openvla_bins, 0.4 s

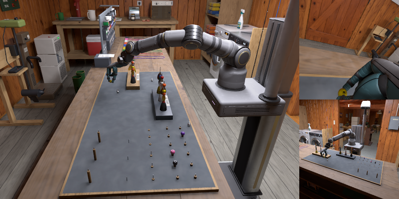R -212 -106 1178, -18 96 21, -83 -27 49, 5, tips 12 26 105, 13 50 105, 5 36 60. Base. Camera 535, 0 -89 -46

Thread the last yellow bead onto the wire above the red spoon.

165 109 105 129 79 102 0 128 128 128 128 128 128 128 128 128 128 128 128
